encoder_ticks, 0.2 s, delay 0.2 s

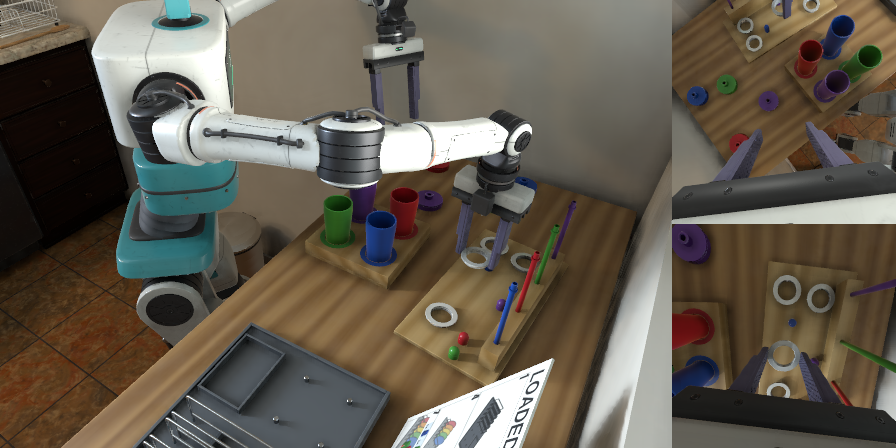R joints 99 37 -112 65 -76 79 -15, 582 -303 934, 0 0 -100, 65 -76 0, 58. L joints 107 28 -98 89 -72 76 -12, 508 54 1049, 8 -25 -97, -95 -31 0, 80. Torso joints 386. Base. Camera 194 -978 1578, 13 77 -62, 99 -16 1
3178,2469,779,2789,1180,2944,1877,58,3267,2365,933,3061,1232,2910,1906,80,386,0,0,2048

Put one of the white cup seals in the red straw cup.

3283,2499,792,2977,1200,3003,1849,48,3269,2365,934,3060,1234,2911,1906,80,384,0,0,2048
